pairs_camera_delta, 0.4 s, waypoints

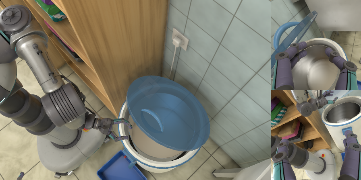R -291 280 713, 54 -62 58, 69 71 12, 83, tips 0 -50 96, 8 49 97, -8 49 97. L -27 142 837, 95 28 16, -30 94 14, 28, tips 0 20 96, 8 -20 97, -8 -19 97. Camera 1643, -6 -35 -93

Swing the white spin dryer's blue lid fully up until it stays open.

R: position x=+0 y=+0 z=+0 | L: position x=+42 y=-19 z=+24 rotation rx=+1.3 ry=+7.5 rz=-12.0 thumb thumb_x=+0 thumb_y=+0 thumb_z=+0 index index_x=+0 index_y=+0 index_z=+0 middle middle_x=+0 middle_y=+0 middle_z=+0
